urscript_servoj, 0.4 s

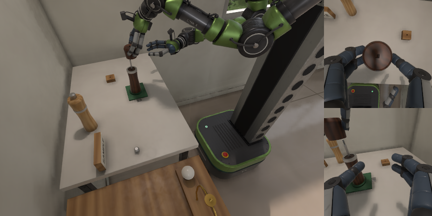R joints 16 -21 104 91 -47 -2, 542 -249 171, 99 -15 -9, -15 -99 0, 53, tips 0 -36 145, 12 35 146, -12 35 147. L joints -33 30 85 22 -72 112, 651 -152 243, 50 -1 -87, -3 -100 0, 45, tips 0 31 145, 12 -32 147, -12 -31 147. Torso joints 669. Base. Camera 724 511 564, -20 -66 -73, -95 32 -3
servoj([0.2749, -0.3616, 1.8232, 1.5798, -0.8254, -0.0314]) # right
rq_move(147) # right
set_thumb([0.000, -0.036, 0.145]) # right
set_index([0.012, 0.035, 0.146]) # right
set_middle([-0.012, 0.035, 0.147]) # right
servoj([-0.5769, 0.5273, 1.4837, 0.3761, -1.2490, 1.9471]) # left
rq_move(164) # left
set_thumb([0.000, 0.031, 0.145]) # left
set_index([0.012, -0.032, 0.147]) # left
set_middle([-0.012, -0.031, 0.147]) # left
set_torso([0.669])
set_base([0.000, 0.000, 0.0000])

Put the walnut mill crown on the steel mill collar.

servoj([0.2759, -0.3615, 1.8234, 1.5802, -0.8267, -0.0320]) # right
rq_move(146) # right
servoj([-0.5810, 0.5516, 1.4322, 0.3785, -1.2183, 1.9381]) # left
rq_move(194) # left
set_thumb([0.000, 0.017, 0.142]) # left
set_index([0.012, -0.020, 0.145]) # left
set_middle([-0.012, -0.020, 0.145]) # left
set_base([0.000, 0.000, -0.0002])
